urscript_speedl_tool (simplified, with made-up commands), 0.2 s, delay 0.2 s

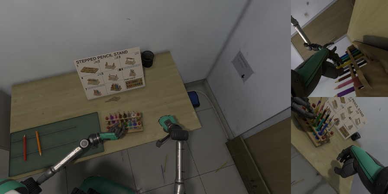R 115 1037 316, 10 99 7, -50 -1 87, 24, tips 15 27 124, 21 66 125, 4 66 126, -13 67 122, -28 69 110. L -141 1069 342, 47 12 88, -88 0 47, 6, tips 15 -36 124, 24 -57 125, 6 -57 125, -10 -43 56, -22 -41 51. Base. Camera 1937, 1 90 44, 100 -1 0

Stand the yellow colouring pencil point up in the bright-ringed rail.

right: speedl(in_tool([0.000, 0.000, 0.000, 0.00, 0.00, 0.00]), a=5)
right: rq_move(191)
right: set_thumb([0.000, 0.000, 0.000])
right: set_index([0.000, 0.000, 0.000])
right: set_middle([0.000, 0.000, 0.000])
right: set_ring([0.000, 0.000, 0.000])
right: set_little([0.000, 0.000, 0.000])
left: speedl(in_tool([0.003, 0.002, -0.006, 0.00, 0.00, 0.00]), a=5)
left: rq_move(234)
left: set_thumb([0.002, 0.015, 0.003])
left: set_index([0.002, -0.016, 0.003])
left: set_middle([0.000, -0.016, 0.003])
left: set_ring([0.000, 0.000, 0.000])
left: set_little([0.000, 0.000, 0.000])
set_base([0.000, 0.000, 0.00])
